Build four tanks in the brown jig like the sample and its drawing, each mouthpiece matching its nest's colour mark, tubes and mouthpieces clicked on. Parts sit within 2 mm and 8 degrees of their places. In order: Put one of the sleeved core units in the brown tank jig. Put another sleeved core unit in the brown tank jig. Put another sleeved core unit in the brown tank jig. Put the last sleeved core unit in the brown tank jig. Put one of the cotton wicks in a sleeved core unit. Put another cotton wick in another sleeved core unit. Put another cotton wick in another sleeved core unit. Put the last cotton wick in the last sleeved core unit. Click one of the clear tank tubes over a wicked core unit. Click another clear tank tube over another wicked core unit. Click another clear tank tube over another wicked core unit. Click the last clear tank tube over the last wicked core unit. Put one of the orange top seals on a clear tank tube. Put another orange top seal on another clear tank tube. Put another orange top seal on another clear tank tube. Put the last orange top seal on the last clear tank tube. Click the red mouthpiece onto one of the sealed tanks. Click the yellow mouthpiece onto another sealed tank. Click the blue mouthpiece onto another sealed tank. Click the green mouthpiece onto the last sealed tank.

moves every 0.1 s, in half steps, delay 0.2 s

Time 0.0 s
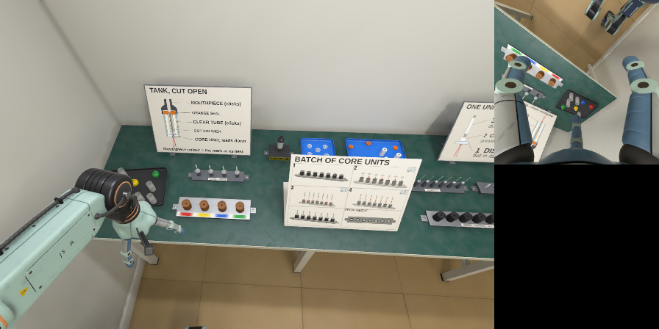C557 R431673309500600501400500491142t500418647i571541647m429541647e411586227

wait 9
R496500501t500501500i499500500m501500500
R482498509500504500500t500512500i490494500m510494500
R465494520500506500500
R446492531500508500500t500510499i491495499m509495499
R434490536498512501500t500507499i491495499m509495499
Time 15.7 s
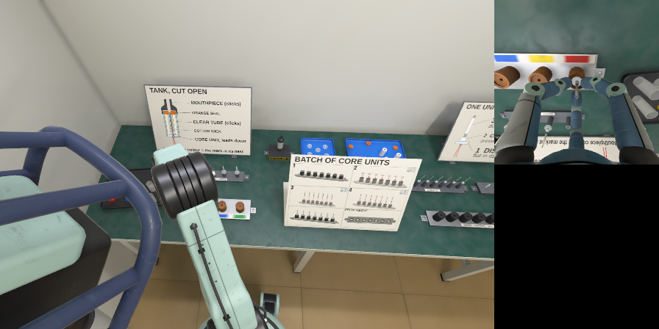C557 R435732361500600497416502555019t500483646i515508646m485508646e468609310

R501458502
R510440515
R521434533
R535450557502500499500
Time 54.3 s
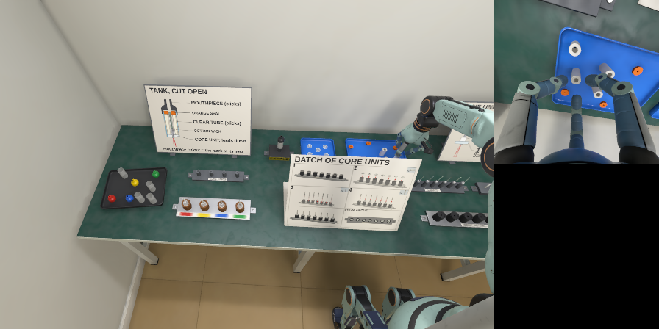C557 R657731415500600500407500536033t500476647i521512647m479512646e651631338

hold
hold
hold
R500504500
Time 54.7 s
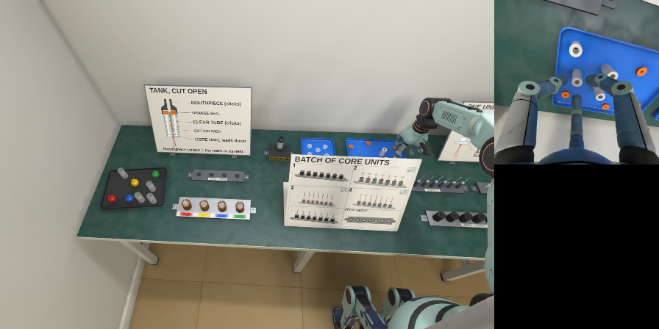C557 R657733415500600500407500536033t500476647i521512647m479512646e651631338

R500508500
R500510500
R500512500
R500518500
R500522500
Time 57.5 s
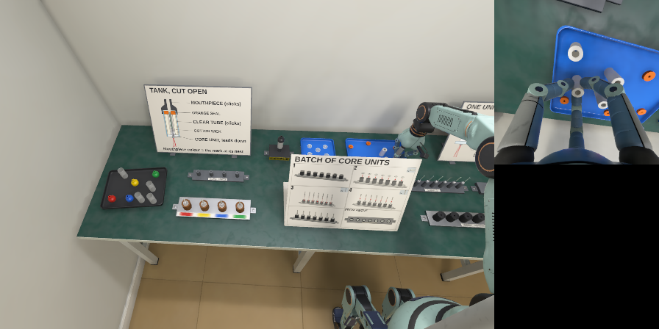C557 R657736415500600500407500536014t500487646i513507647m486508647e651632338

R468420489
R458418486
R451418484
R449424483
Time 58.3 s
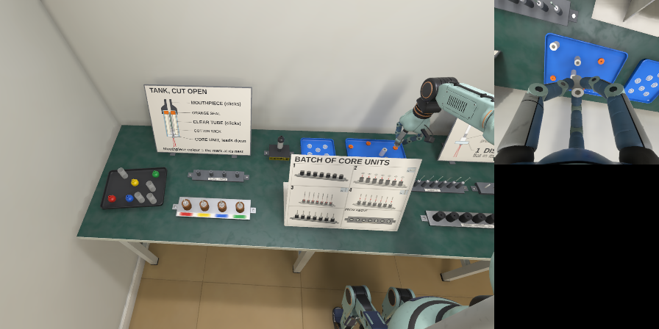C557 R640703409500600500407500536014t500487647i513507647m486508646e643614325

R462460489
R476476494
R490490497
hold
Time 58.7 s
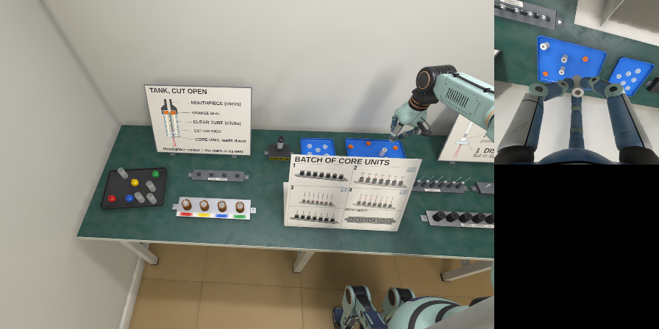C557 R630692406500600500407500536014t500487647i513507647m486508646e640611322

hold
B499500500
B491504500
B478509500
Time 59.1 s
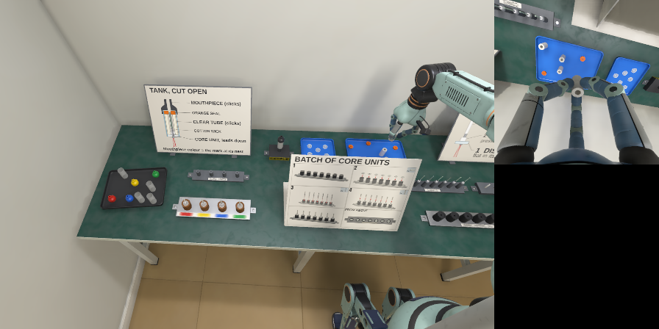C557 R630691406500600500407500536014t500487647i513507647m486508646e640611321

B468514500
B468514500
B477510500
R502504506
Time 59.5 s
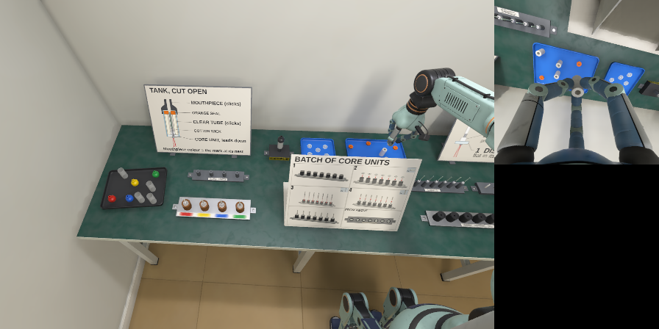C557 R625691396500600500407500536014t500487647i513507647m486508646e635611310

Ri492496496m507497497 B500504500
B502509500
B501516500
B500522500
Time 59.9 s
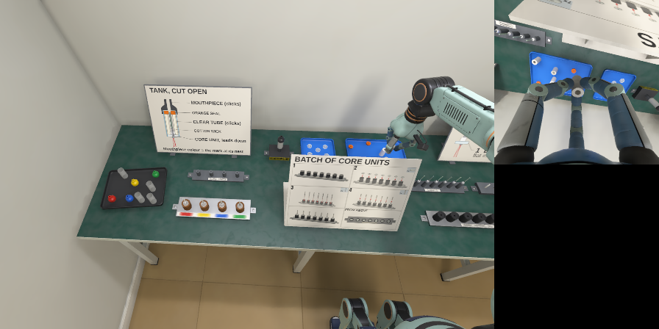C557 R623692393499600500407500536014t500487647i513507647m486508647e632611308

B500526500
B500530500
B500533500
B499534500
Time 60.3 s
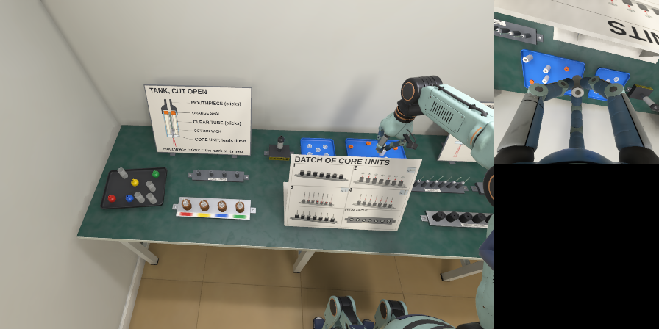C557 R612692393500600500407500536014t500487646i513507647m486508647e621611309

B499535500
B500535500
B500533500
B500530500
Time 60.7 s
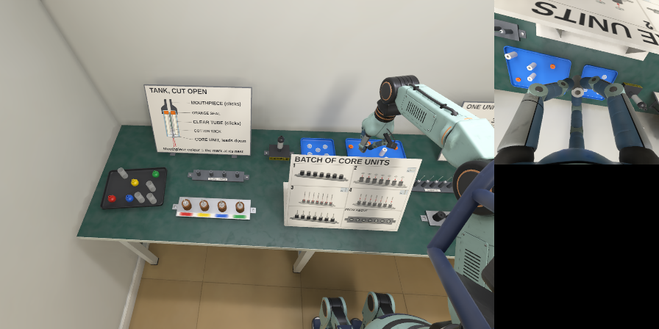C557 R597691393500600500407500536014t500487646i513507647m486508647e605611309

B500527500
B500522500
B500517500
B500512500
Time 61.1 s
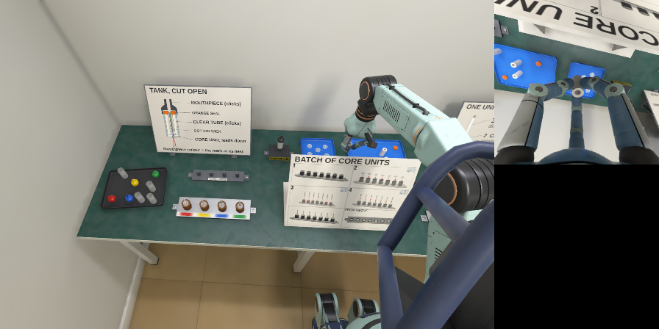C557 R584692394500600500407500536014t500487646i513507647m486508647e593611310

B500506500
hold
hold
R485486501
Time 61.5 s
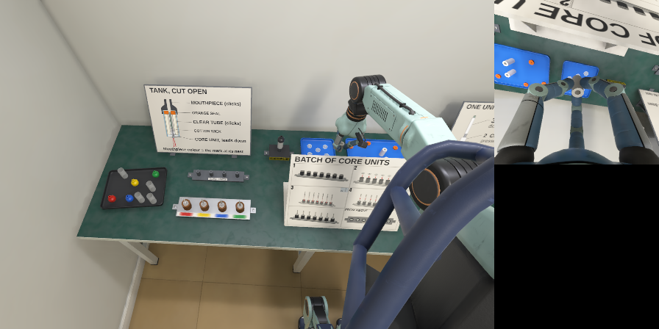C557 R579692394500600500407500536014t500487646i513507647m486508647e590611310

R460474502
R431472505m506496497
R412476504
R397480500
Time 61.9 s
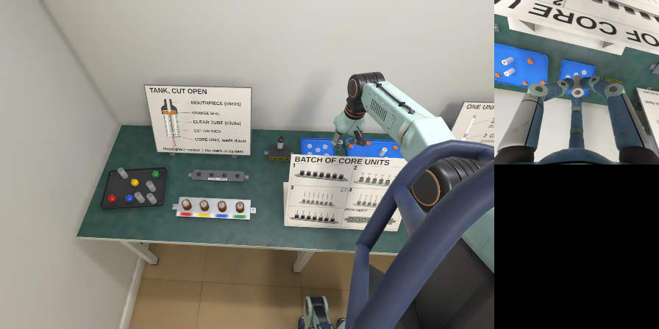C557 R574688395500600500407500536014t500487646i513507647m486508647e587611310

R394484497
R393490494
R395494488
R396498484
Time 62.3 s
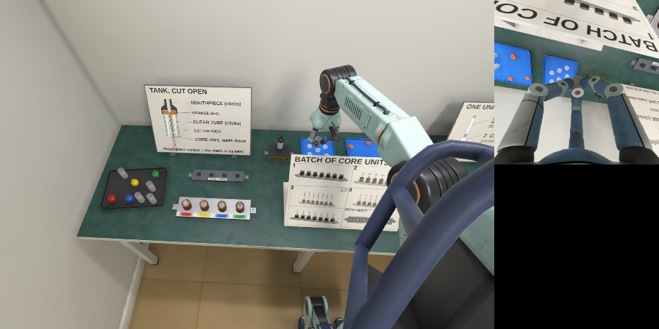C557 R552684394500600500407500536014t500487647i513507647m486508647e577615312

R394500480
R394502474
R399506470
R399510465
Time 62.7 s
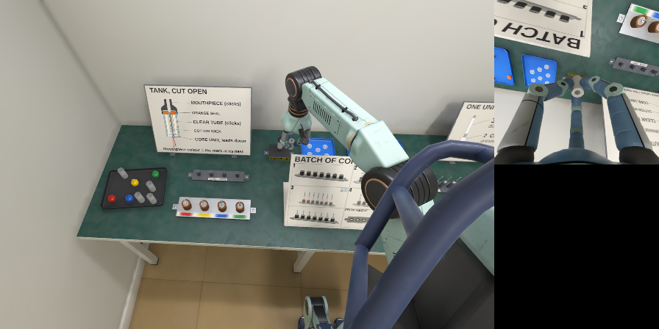C557 R529683390500600500407500536014t500487647i513507647m486508647e566620313

R402512460
R405516457
R406520454
R411526450
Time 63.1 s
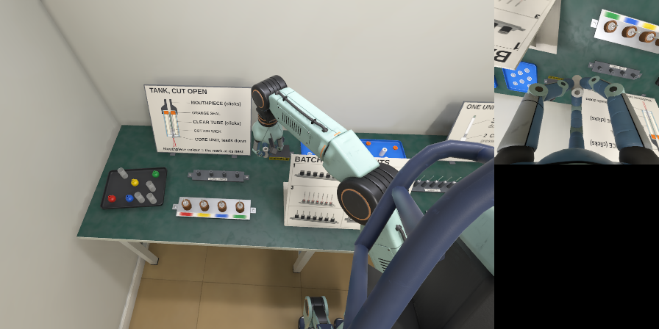C557 R506686382500600500407500536014t500487647i513507647m486508647e555625311

R412530448
R417538444500500500500
R424546446
R431560447
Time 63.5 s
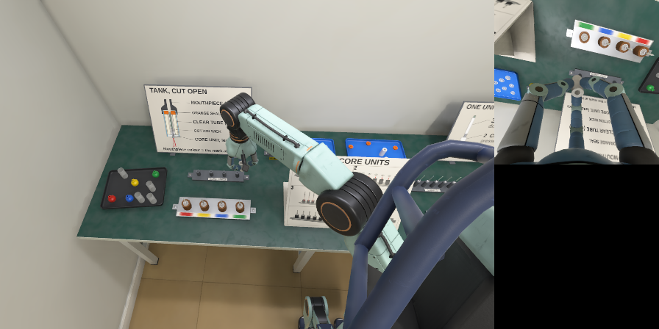C557 R487692371500600500407500536014t500487647i513507647m486508647e545629307

R442570454
R460570468
R478564483
R492544495
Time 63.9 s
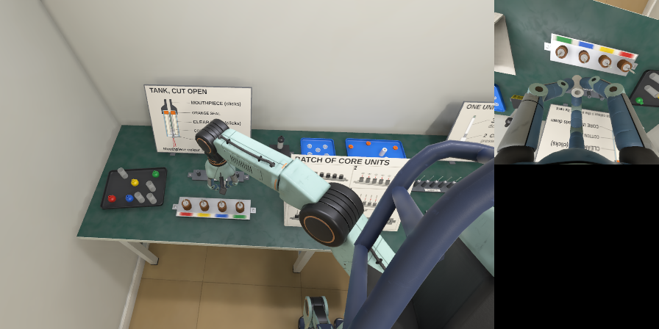C557 R473705360500600500407501536014t500487647i513507647m486508647e538634304

R499528498
R500514500
R500506500
hold
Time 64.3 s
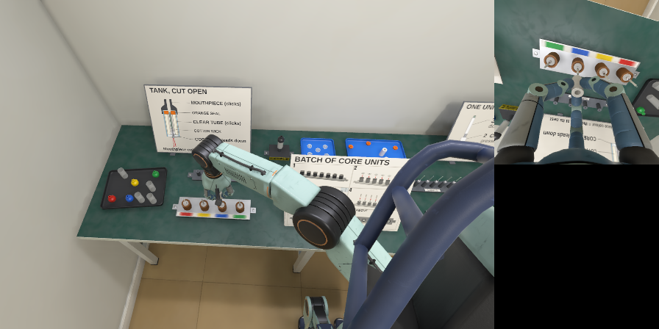C557 R471714359500600500407500536014t500487647i513507647m486508647e537635304

hold
hold
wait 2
R500506500503500503500
R499512498507500506500
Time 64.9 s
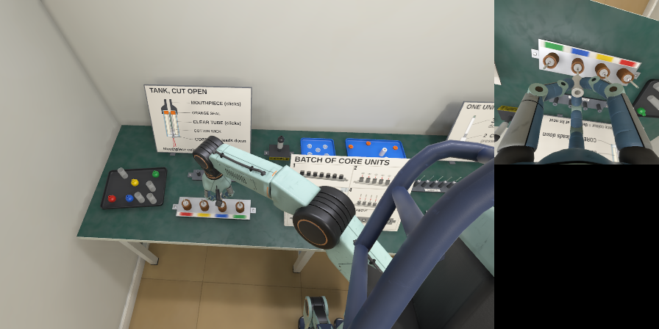C557 R471715359500600500407500536014t500487647i513507647m486508647e537635304

R499512498
R499512498
R500512500501500502500
R500514500
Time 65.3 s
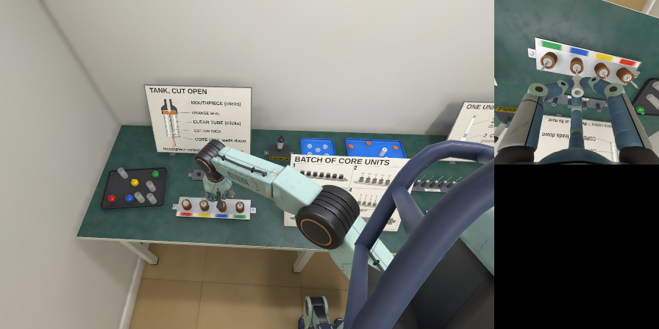C557 R471717358497600503407496536014t500487647i513507647m486508647e538633304

R500518500
R500524500
R500528500
R500528500
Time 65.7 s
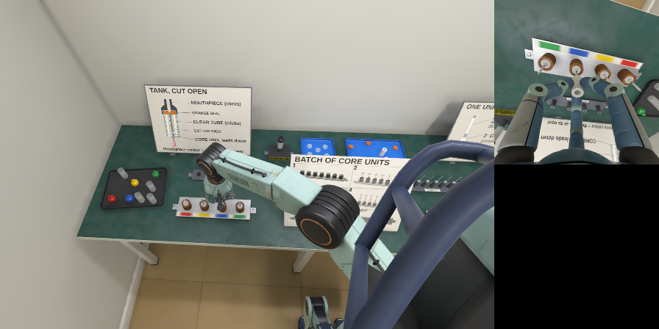C557 R471720358496600503407496536014t500487647i513507647m486508647e538634304

R500528500
R500526500
R500520500
R500512500
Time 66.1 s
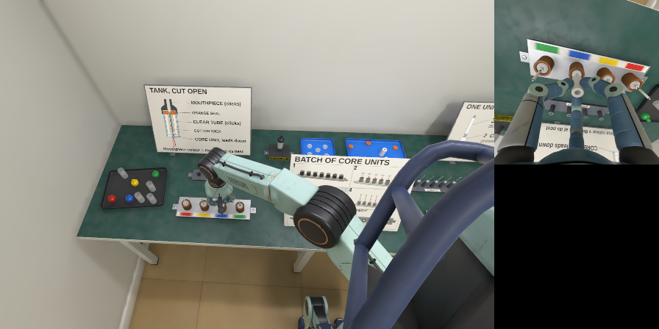C557 R471727358496600503407496536014t500487647i513507647m486508647e537636305

R500508500
hold
R500502500
hold
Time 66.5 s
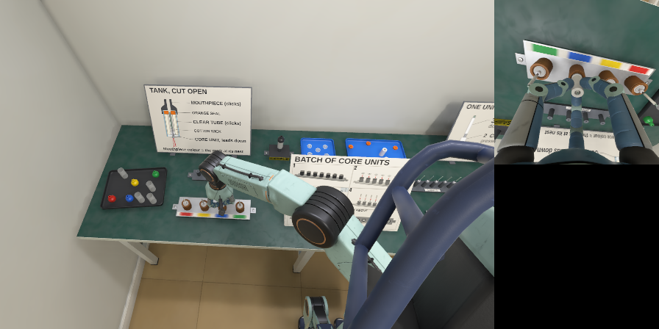C557 R471729359496600503407496536014t500487647i513507647m486508647e537637305

hold
Rt500503499i495498498m503498499
Rt500499500i500500501m501500500
Rt500498500i502501500m498501500
Rt500496500i504502500m497502500
Rt500490500i508505499m492505500
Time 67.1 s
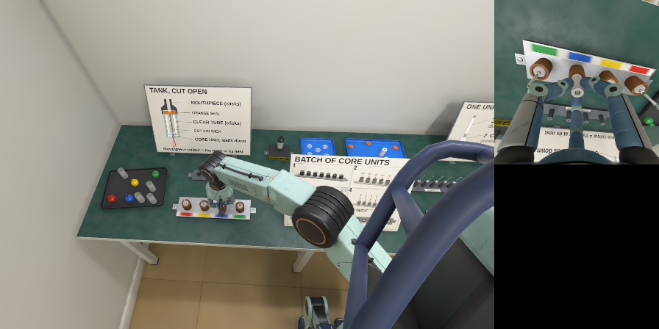C557 R471729359496600503407496536016t500485647i514507648m485508647e537637305

Rm493504500
Ri504503500m497502500
hold
R500488500
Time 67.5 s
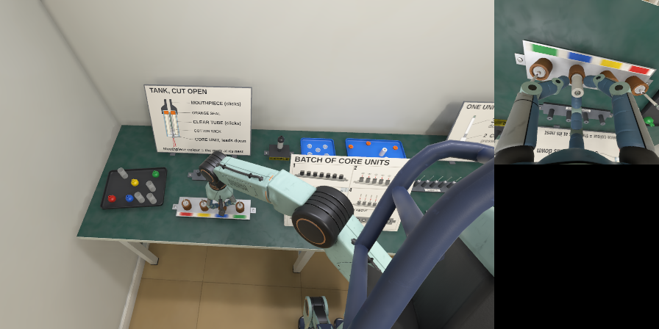C557 R471729359496600503407496536032t500476647i521512647m478512647e537637305

R500466500
R501438502
R504414505
R516404513499502498500
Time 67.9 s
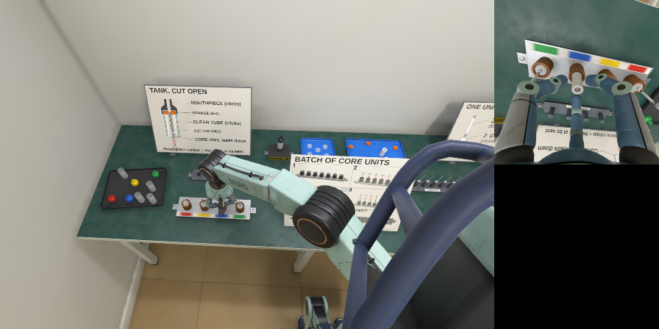C557 R471724359496600503407496536033t500475647i521512647m479512647e538634304

R528404524
R542412538499504498500
R556424547
R567436554
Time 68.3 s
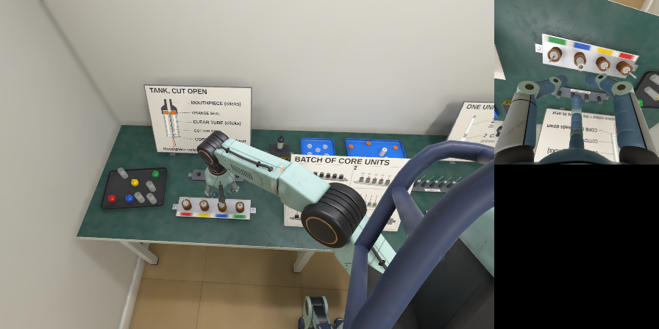C557 R475704362497600503407496537033t500475647i521512647m479512647e542628304

R573450558500502500500
R578462560500504500500
R584472558497504499500
R588480558
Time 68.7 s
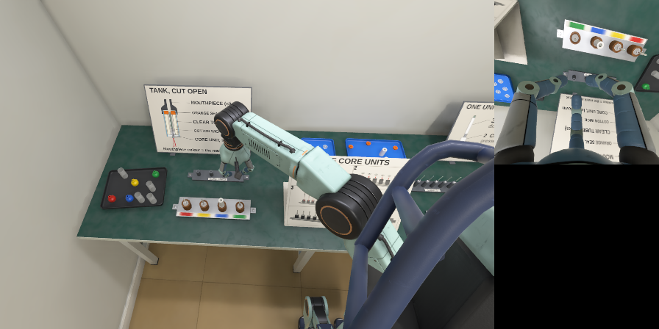C557 R490691374497600503408496539033t500475647i521512647m479512647e551625308

R590486558499502498500
R591492553499504498500
R592496551
R595500547502502499500
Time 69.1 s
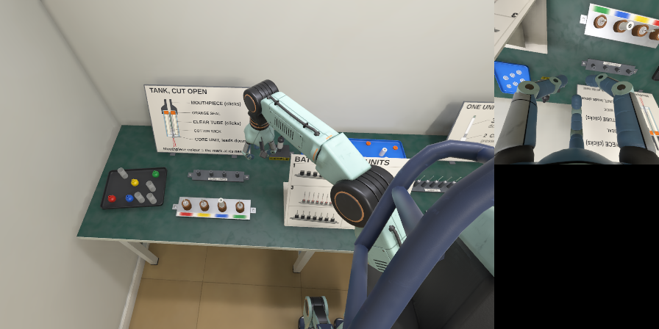C557 R510687387497600501409497541033t500475647i521512647m479512647e559625314

R599504546502504499500
R597508542499504498500
R598512540
R599516535500502500500
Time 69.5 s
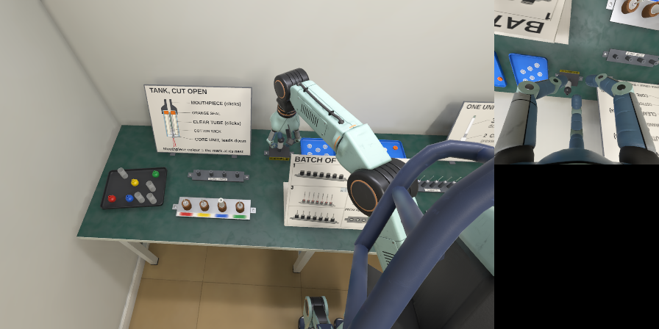C557 R531687398498600502410497544033t500475647i521512647m479512647e569625318

R601516530500504500500
R602518527
R602520526501502497500
R600522522499504498500
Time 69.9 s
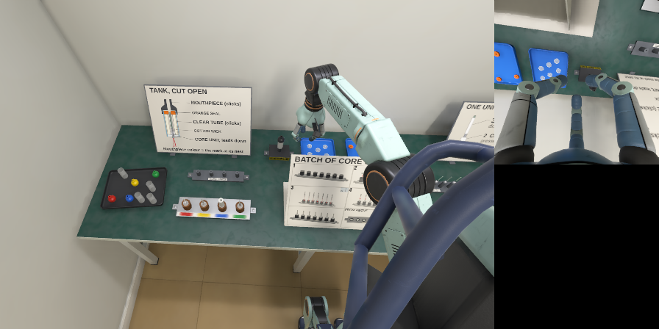C557 R553690405498600501411497545033t500475647i521512647m479512647e579626321

R603524517
R603526512500502500500
R602528510501504497500
R601530507
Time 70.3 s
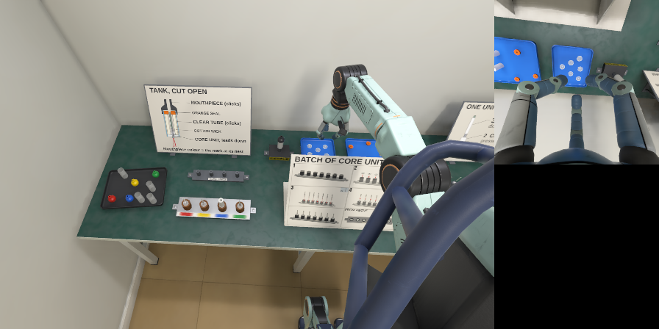C557 R576695410498600501412498547033t500475647i521512647m479512647e589627323

R602532504499502498500
R603532501500502500500
R604532497500504500500
R602532493
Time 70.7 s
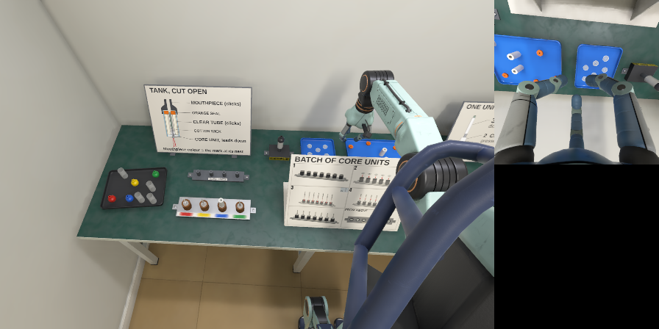C557 R599702411499600501413499549033t500475647i521512647m479512647e599628325

R600534492499502498500
R599538490499502498500
R600540488499504498500
R597540485
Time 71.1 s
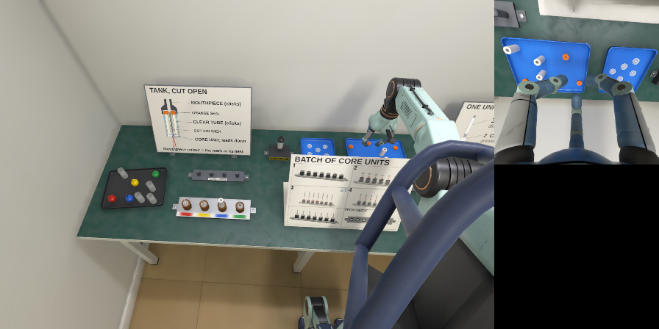C557 R621710410499600500414499551033t500475647i521512647m479512647e609631326

R597542480500502500500
R595544479500504500500
R592546478
R582546480501502497500
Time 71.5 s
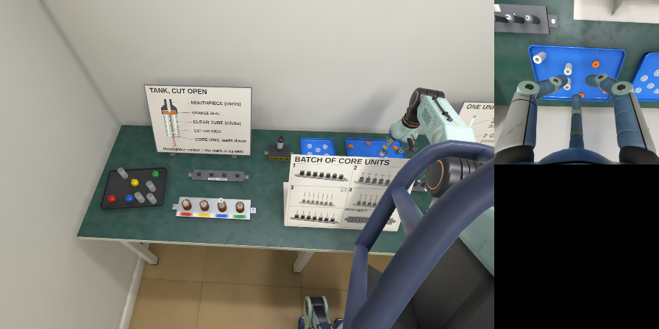C557 R643719406499600500415499553033t500475647i521512647m479512647e619636326

R564548482
R540540487499502498500
R518530495
R504518500
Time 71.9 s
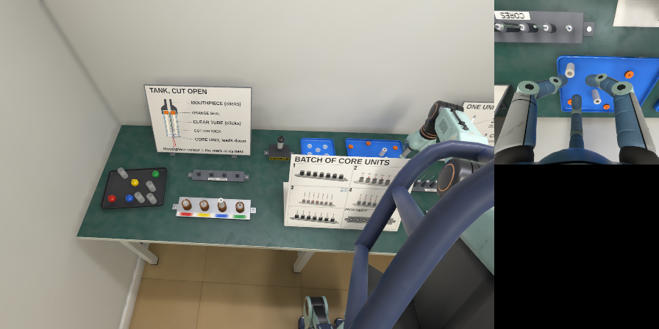C557 R659729402500600500416499554033t500475647i521512647m479512647e626641326

R500510500
R500504500
hold
R498500501
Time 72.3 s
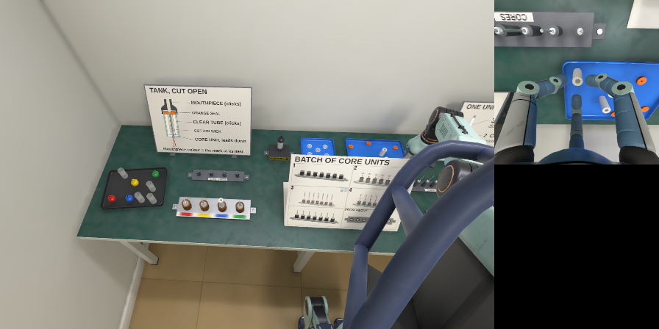C557 R660733402500600500416500554033t500475647i521512647m479512647e627643327

hold
hold
hold
R499504498
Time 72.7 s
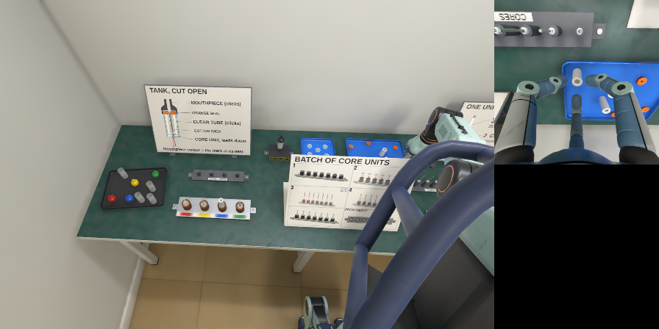C557 R660733402500600500416500554033t500475647i521512647m479512647e627642327

R497508499
R497510499
R500512500
R500518500
R500520500
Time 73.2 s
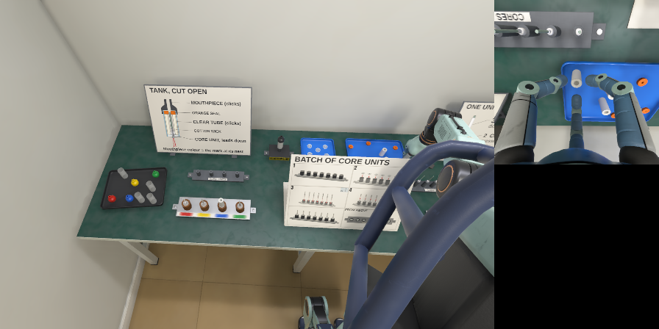C557 R660734402500600500416500554033t500475647i521512647m479512647e627643327

R500518500
R500512500
R500506500
R500504500
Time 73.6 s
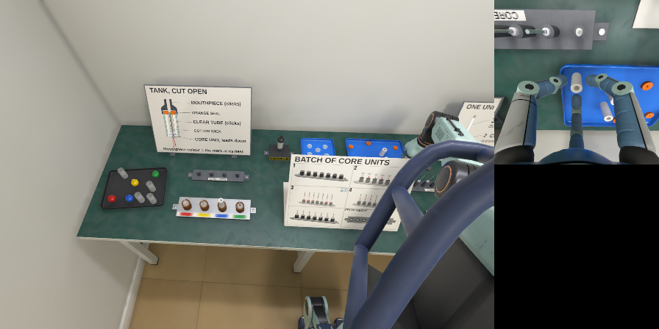C557 R660738402500600500416500554033t500475647i521512647m479512647e627645328

hold
hold
hold
Rt500506500i495497500m505497500
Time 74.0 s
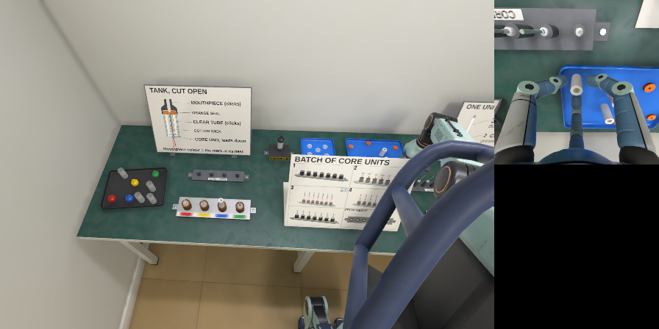C557 R660739402500600500416500554033t500475647i521512647m479512647e627645328

hold
Rt500506500i495497500m505497500
Rt500506500i495497500m505497500
Rt500506500i495497500m505497500
Rt500506500i495497500m505497500
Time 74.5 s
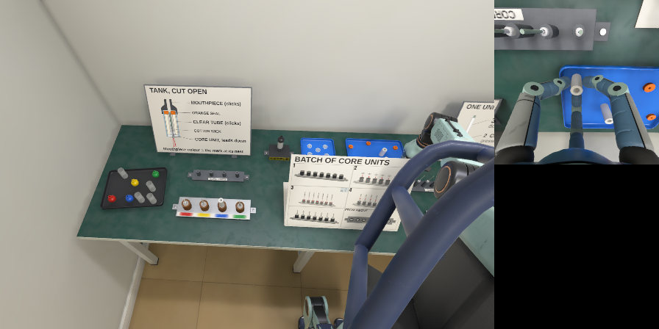C557 R660739402500600500416500554019t500483647i516509647m484509647e627645328

Rt500502499i498499499m503498499
Rt500504497i494496496m507496496
Rt500506497i492495495m509495495
Rt500506497i492496496m508496496
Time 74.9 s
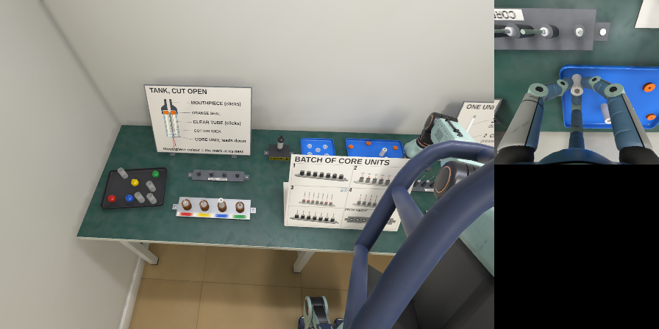C557 R660739402500600500416500554015t500485647i514508647m487508647e627645328

R500490500m507496496
R500474500
R486456503
R466440511
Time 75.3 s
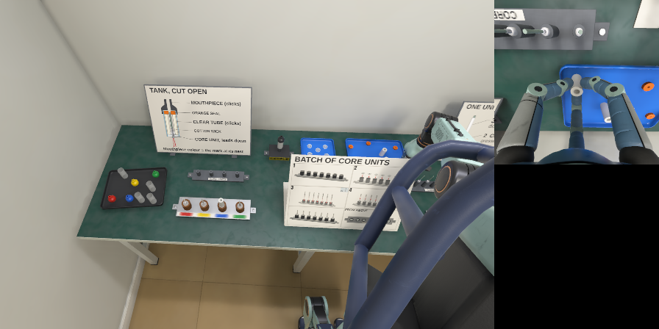C557 R660736402500600500416500554014t500486646i513508647m487508647e627644327

R442432518
R426434519
R416438521
R412444521
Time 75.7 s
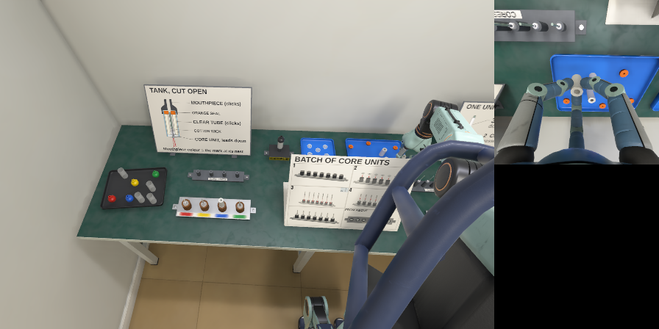C557 R648722405500600500416500555014t500486646i513508647m487508647e620636326

R407446520
R406450516
R405450515
R406454512
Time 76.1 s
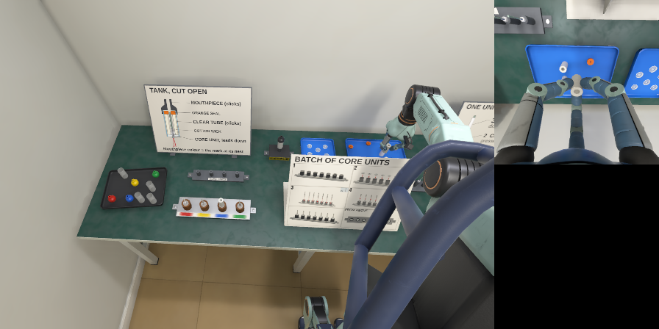C557 R628710409500600500416500554014t500486646i513508647m487508647e610631326

R403454509
R403456505
R402458501
R399460498
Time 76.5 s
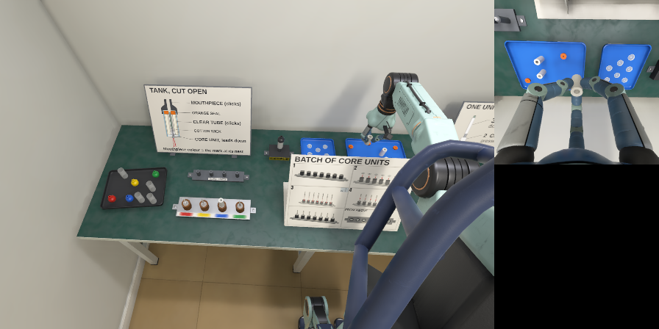C557 R607700411500600500416500554014t500486646i513508647m487508647e601628325

R400462495
R403464492
R401466486
R399468483
